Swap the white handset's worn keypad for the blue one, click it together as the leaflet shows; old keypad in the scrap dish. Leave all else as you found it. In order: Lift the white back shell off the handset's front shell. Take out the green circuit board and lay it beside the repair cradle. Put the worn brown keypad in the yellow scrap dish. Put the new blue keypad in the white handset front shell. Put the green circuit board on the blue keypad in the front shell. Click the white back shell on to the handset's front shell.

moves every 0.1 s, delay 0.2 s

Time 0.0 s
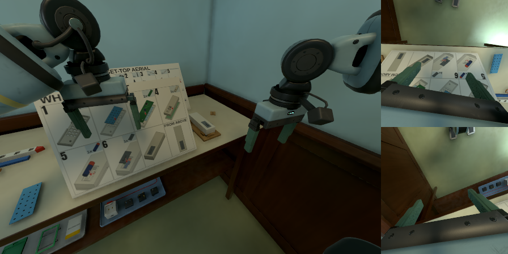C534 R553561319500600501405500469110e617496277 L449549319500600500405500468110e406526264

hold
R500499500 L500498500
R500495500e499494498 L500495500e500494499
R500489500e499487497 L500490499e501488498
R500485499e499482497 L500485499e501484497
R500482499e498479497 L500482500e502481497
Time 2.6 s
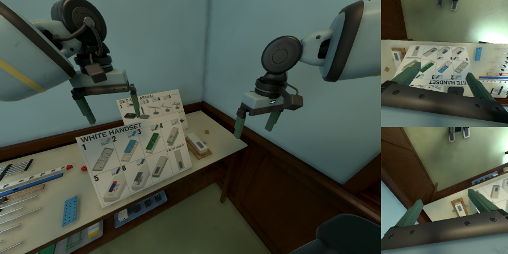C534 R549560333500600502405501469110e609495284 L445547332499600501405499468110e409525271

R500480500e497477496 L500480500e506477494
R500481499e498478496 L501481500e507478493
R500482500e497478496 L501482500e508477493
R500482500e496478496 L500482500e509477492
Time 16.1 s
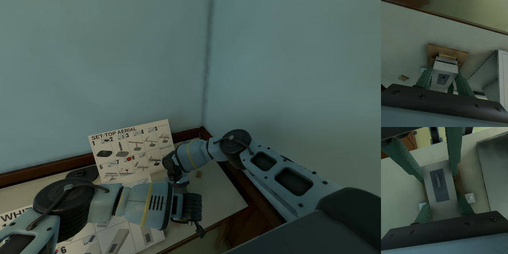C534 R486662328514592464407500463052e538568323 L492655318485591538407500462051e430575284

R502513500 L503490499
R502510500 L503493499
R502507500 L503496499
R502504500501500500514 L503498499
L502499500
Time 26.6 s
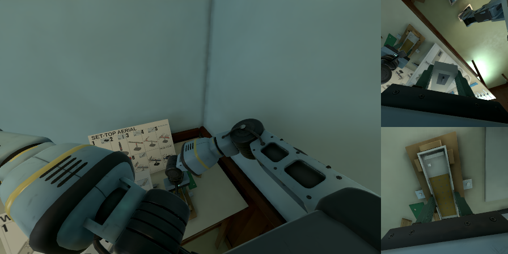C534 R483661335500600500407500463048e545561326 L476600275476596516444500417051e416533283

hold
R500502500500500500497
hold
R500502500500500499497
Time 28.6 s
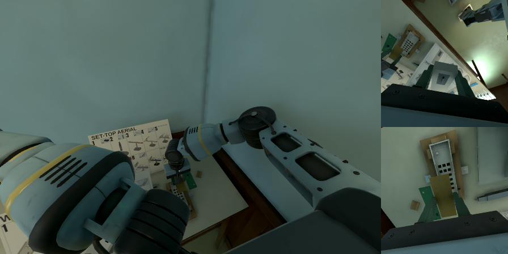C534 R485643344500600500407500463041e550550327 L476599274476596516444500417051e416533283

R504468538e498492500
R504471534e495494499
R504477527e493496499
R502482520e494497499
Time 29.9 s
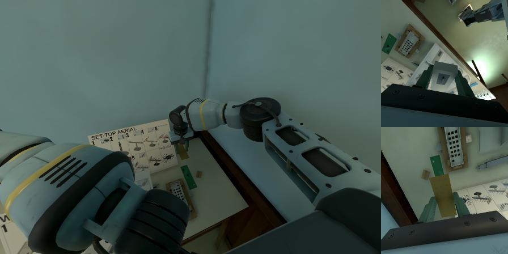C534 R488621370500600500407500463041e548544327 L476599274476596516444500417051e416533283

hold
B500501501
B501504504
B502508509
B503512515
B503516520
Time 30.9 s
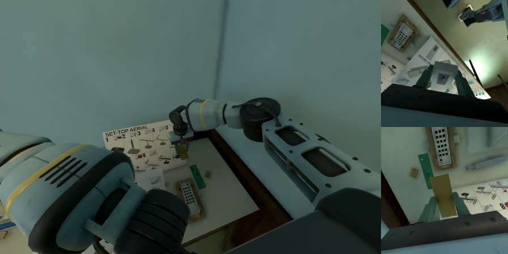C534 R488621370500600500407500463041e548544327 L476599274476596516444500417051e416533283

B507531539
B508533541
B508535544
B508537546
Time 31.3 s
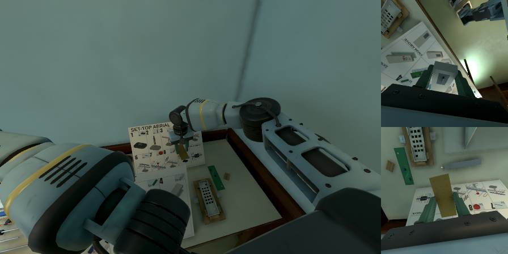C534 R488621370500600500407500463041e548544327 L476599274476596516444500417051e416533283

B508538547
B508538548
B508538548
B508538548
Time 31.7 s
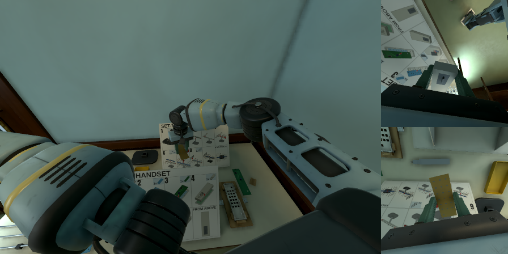C534 R488621370500600500407500463041e544544327 L476599274476596516444500417051e412533281

B508538547
B508537545
B508535543
B508532541
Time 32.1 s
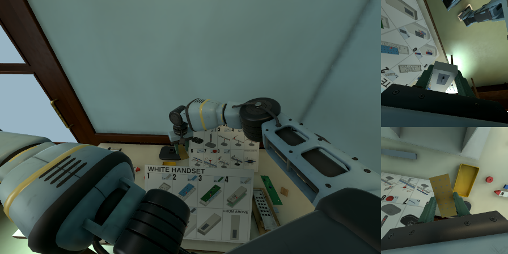C534 R488621370500600500407500463041e548544327 L476599274476596516444500417051e416533283

B507530538
B506528535
B506525531
R500500499 B505521527
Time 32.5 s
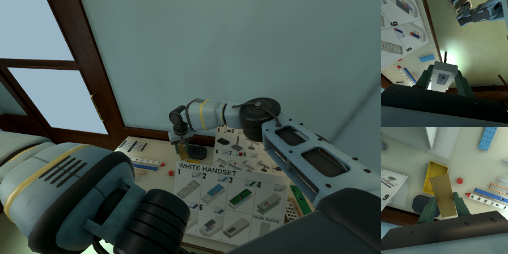C534 R488621370500600500407500463041e548544327 L476599274476596516444500417051e416533283

B504518523
B503514518
B503510512
B502506508
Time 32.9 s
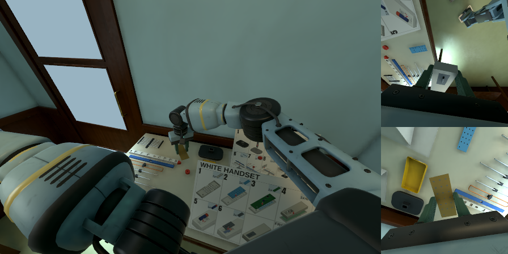C534 R488621370500600500407500463041e547544327 L476599274476596516444500417051e415533282

hold
hold
hold
hold
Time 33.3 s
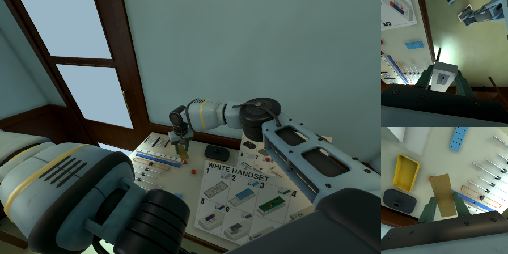C534 R488621370500600500407500463041e549544327 L476599274476596516444500417051e416533283

hold
R511508502500505500500
R524516504500511500500
R534523505500514500500
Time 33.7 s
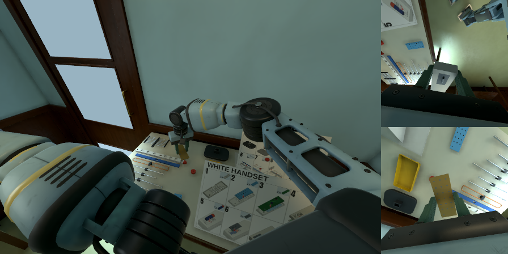C534 R488621370500600500407500463041e548544327 L476599274476596516444500417051e416533283

R538525507500516500500
R539526508500518500500e525509501
R539526507500518500500e524508500
R538525505500517500500e524509499
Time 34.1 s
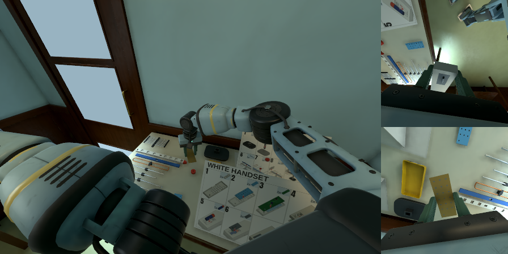C534 R499629372500600500402500479041e558548328 L476599274476596516444500417051e416533283

R537525501500517500500e524509498
R537526495500517500500e527508497
R536525491500516500500e527506496
R530522488500514500500
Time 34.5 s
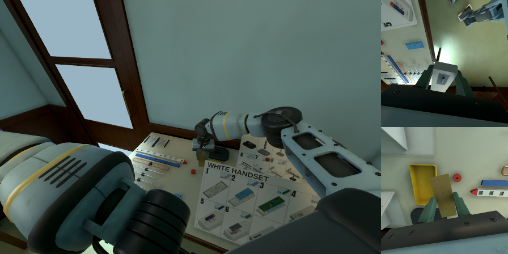C534 R518641374500600500400500509041e569552328 L476599274476596516444500417051e416533283

R521515489500510500500
R510508494500505500500
hold
R500500500
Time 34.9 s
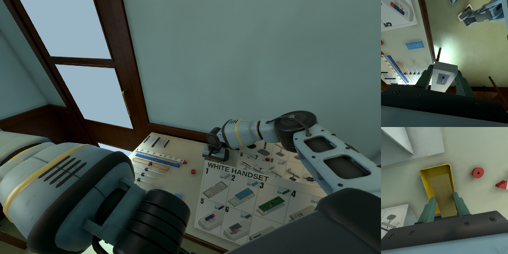C534 R531650370500600500404500529041e579554326 L476599274476596516444500417051e416533283

hold
R501502500
R504510501
R506520502
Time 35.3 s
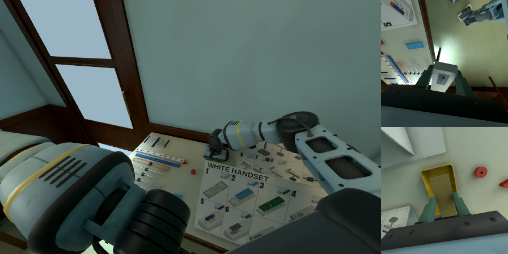C534 R531651370500600500405500531041e580554326 L476599274476596516444500417051e416533283

R504524501
R501522501
R499517501
R500512500
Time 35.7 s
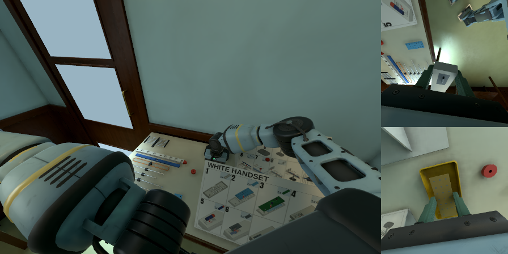C534 R533659370500600500405501531041e578559325 L476599274476596516444500417051e416533283

R500506500
R500502500500500501508
hold
hold
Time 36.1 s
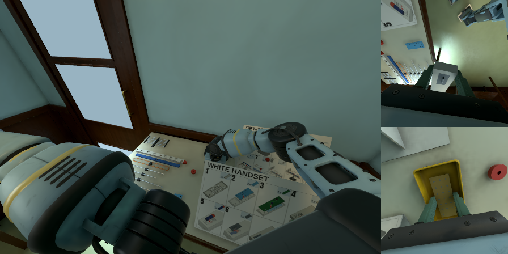C534 R533664370500600500405500531041e577563325 L476599274476596516444500417051e416533283

hold
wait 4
R501499501
hold
hold
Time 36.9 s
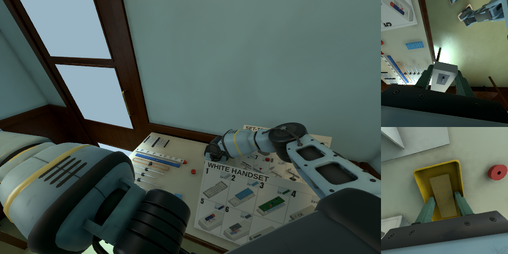C534 R533664370500600500405500531049e577563325 L476599274476596516444500417051e416533283

hold
R500486499e502487501
R498470500500500500505
R489458503
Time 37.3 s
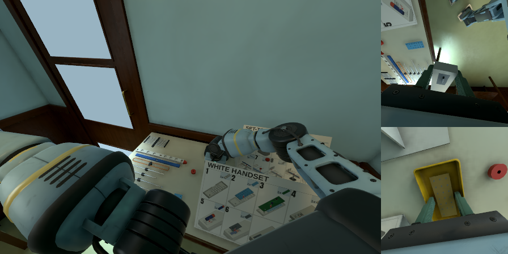C534 R534664370500600499405500531049e577563325 L476599274476596516444500417051e416533283

R480458503
R471457504500499499500
R465459501500498499500e481478504
R461463495500498500500e479478504
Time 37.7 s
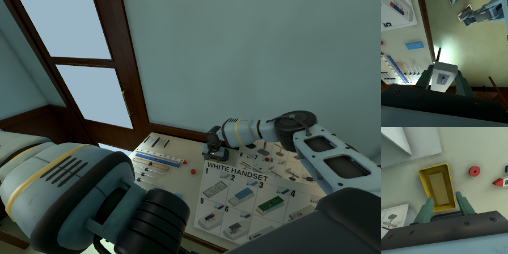C534 R527646372500600500405500530054e578553326 L476600275476596516444500417051e416533283

R460467488e480481502
R459472482500499500500e479484501
R458477478500498500500e477485500
R459487471
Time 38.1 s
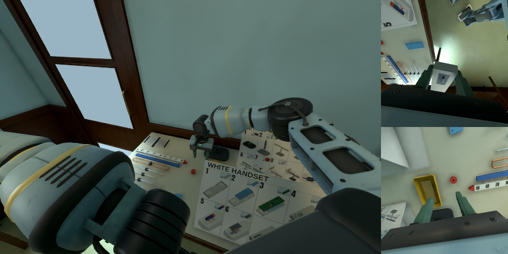C534 R513632369500600500404500528054e570544327 L476599274476596516444500417051e416533283

R460493467500498500500
R463503465500498500500
R467513462500498500500e475501499
R475523461500498499500
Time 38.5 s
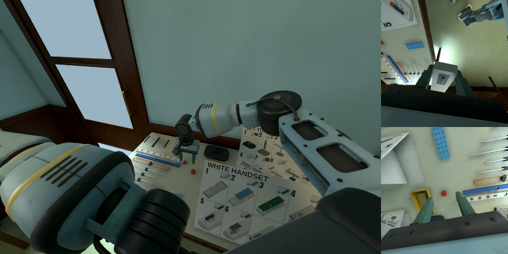C534 R492625355500600500403500525054e560539328 L476600274476596516444500417051e416533283

R480529462500498500500
R486535464500498500500
R490538465
R493539467500499500500e483518498
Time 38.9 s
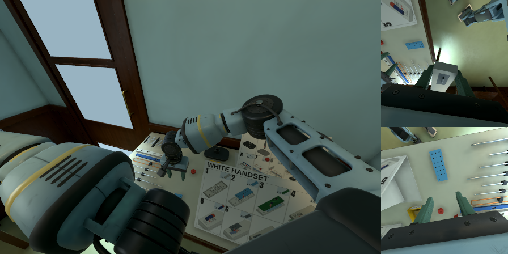C534 R482636338500600500403500522054e550542327 L476600275476596516444500417051e416533283

R495539471500498500500e484519497
R497534481
R499527490
R500516496e500515499
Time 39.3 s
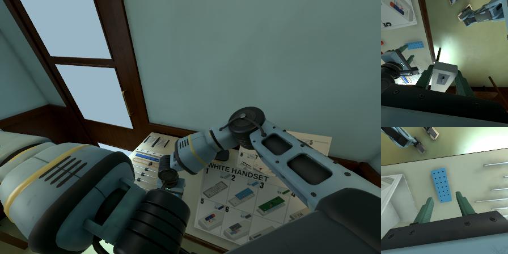C534 R479652324501600500402501520054e542551326 L476599274476596516444500417051e416533283

hold
R500500501
hold
R501501500
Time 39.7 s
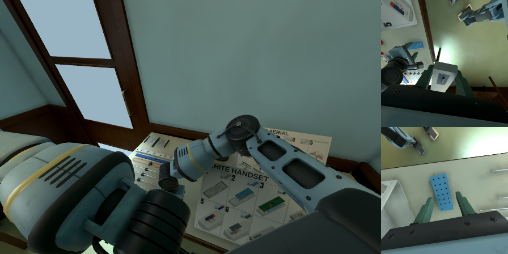C534 R479658322501600500402501520054e541557325 L476599274476596516444500417051e416533283

R503507500
R504513500500501501500
R503513500
R502509500e503510499
R500507499e504512498
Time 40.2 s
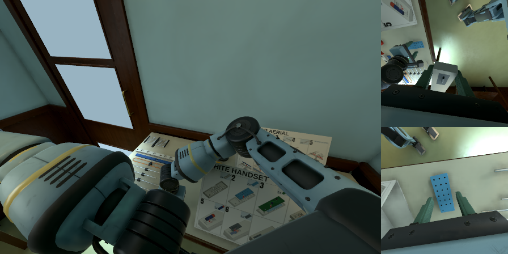C534 R480661322500600500402500521054e542559325 L476599274476596516444500417051e416533283

R500507499e503511498
R500505500e501507499
hold
hold
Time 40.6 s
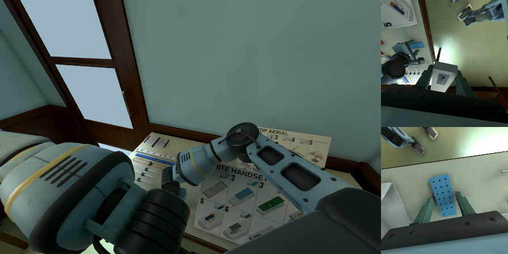C534 R480664323500600500402500521054e543563325 L476599274476596516444500417051e416533283

hold
hold
R500500500500500500497
hold
R500500500500500500497
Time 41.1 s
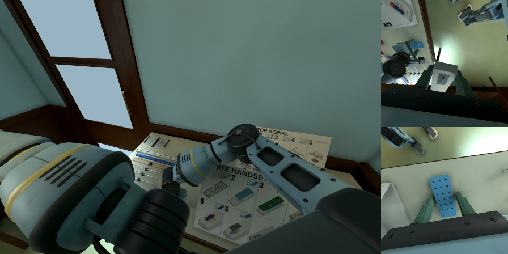C534 R480665323500600500402500521054e543564325 L476599274476596516444500417051e416533283

hold
R500500500500500500497
hold
R500500500500500500497
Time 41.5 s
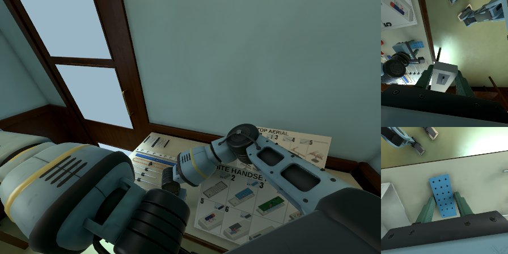C534 R480665323500600500402500521048e543564325 L476599274476596516444500417051e416533283

hold
R500500500500500500497
hold
R500500500500500500497
hold
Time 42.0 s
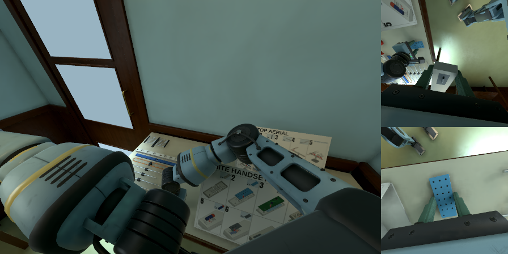C534 R480665323500600500402500521042e543564325 L476599274476596516444500417051e416533283

R500500500500500500497
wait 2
R500495500
R500490500
R500483500
R500478501
R498470511500497500500
R497465523500495500500
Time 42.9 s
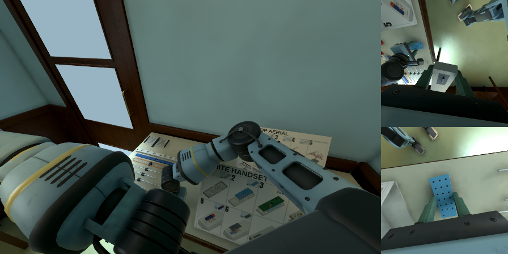C534 R480661323500600500402500521041e544561325 L476599274476596516444500417051e416533283

R495464533500493500500e503480502
R494468538499492499500e499484501
R494468541499492499500e497488500
R494469540500492500500e496491500
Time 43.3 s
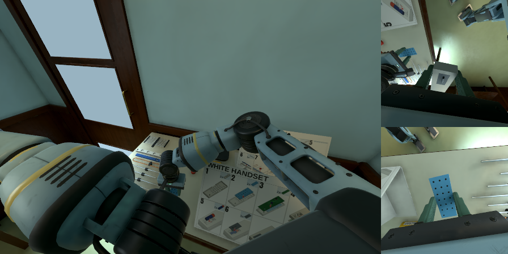C534 R479647332499600501401499515041e547553327 L476599274476596516444500417051e416533283

R494467541500491500500e493491499
R494468540500491500500e489493498
R494470538500492500500e486495496
R495472535501493500500e483496495
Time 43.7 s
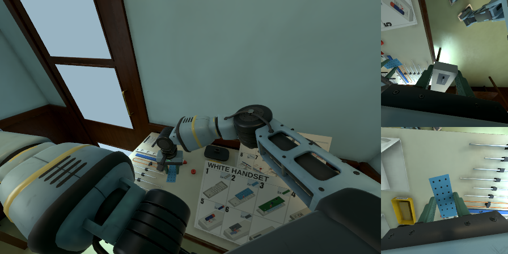C534 R476632350500600500400500502041e544549326 L476599274476596516444500417051e416533283

R496479527500494500500e485498495
R497485519500496500500
R498493510501498500500
R500497503501499500500
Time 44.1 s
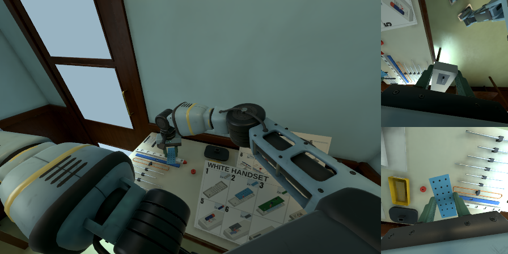C534 R474621365500600500400500491041e538547325 L476599274476596516444500417051e416533283

R500500500
hold
hold
hold
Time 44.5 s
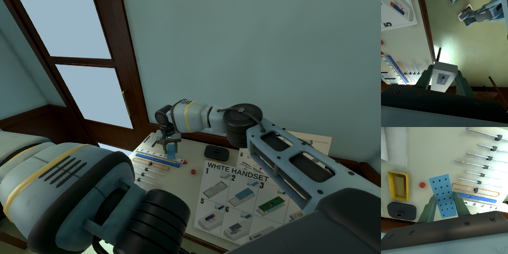C534 R474619367500600500401500489041e536547324 L476599274476596516444500417051e416533283

B499498497
B498494493
B498490488
B497487484
B495483479
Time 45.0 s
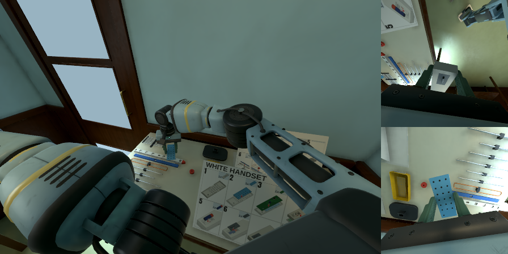C534 R474619367500600500401500489041e536547324 L476599274476596516444500417051e416533283

B494479474
B493476470
B492474466
B492472463
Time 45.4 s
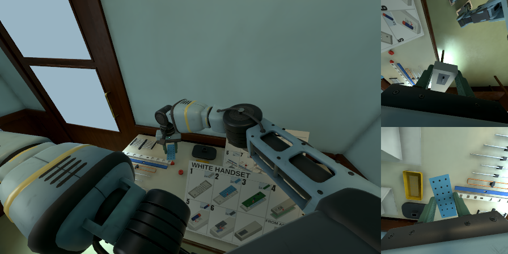C534 R474619367500600500401500489041e534547324 L476599274476596516444500417051e414533282

B491469460
B490467458
B489465455
B489464454
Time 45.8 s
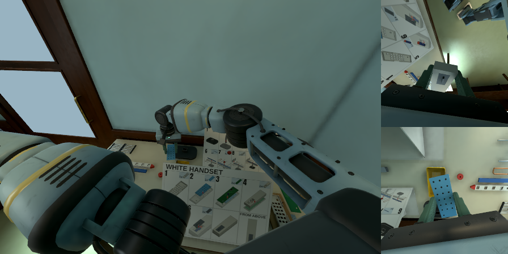C534 R474619367500600500401500489041e533547324 L476599274476596516444500417051e413533281

B489462452
B489462451
B489463452
B488463452
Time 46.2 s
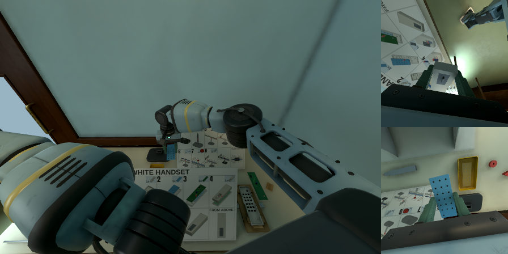C534 R474619367500600500401500489041e532547324 L476599274476596516444500417051e413533281

B488463453
B489464455
B490466456
B491468459
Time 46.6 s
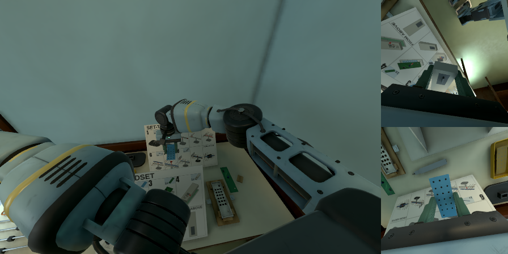C534 R474619367500600500401500489041e532547325 L476599274476596516444500417051e413533281

B491470462
B492473466
B493476468
B494478472
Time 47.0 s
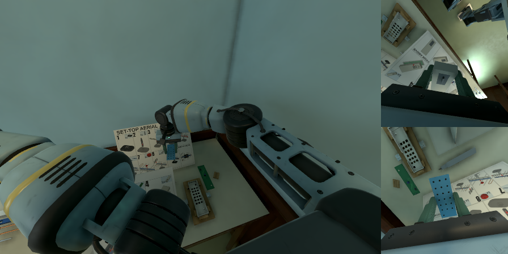C534 R474619367500600500401500489041e536547324 L476599274476596516444500417051e416533283

B495482477
B496485481
B497489485
B498492490
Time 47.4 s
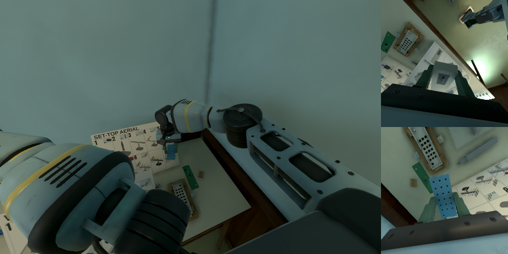C534 R474619367500600500401500489041e534547324 L476599274476596516444500417051e414533282

hold
hold
hold
hold
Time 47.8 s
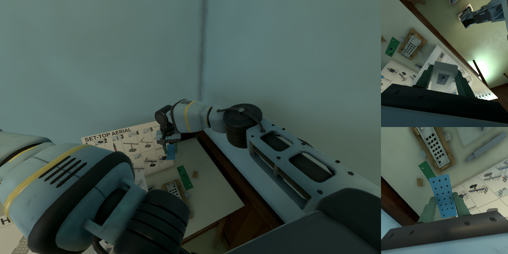C534 R474619367500600500401500489041e536547324 L476599274476596516444500417051e415533283

hold
hold
hold
hold
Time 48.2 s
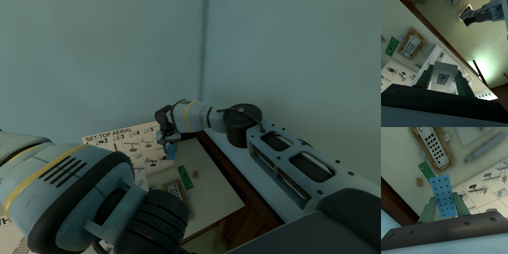C534 R474619367500600500401500489041e536547324 L476599274476596516444500417051e416533283

R501508491500498500500
R504517481500496500500
R506526473500494500500
R507531467500493500500
